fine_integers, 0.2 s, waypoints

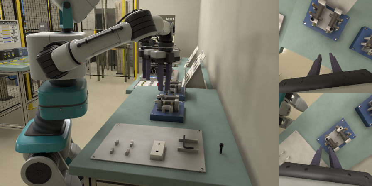R 484 -52 1002, -1 -1 -100, 93 37 -1, 28. L 471 295 975, 0 0 -100, 24 -97 0, 34. Base. Camera 194 -1075 1282, 16 95 -28, 99 -17 0
48411,-5162,100229,-17654,-25971,132,2792,47074,29456,97530,-31184,-3772,11,3414,0,0,0

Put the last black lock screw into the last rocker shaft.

49663,-8752,100829,-11875,-29090,134,2791,47081,29443,97532,-31179,-3769,13,3414,5,3,3
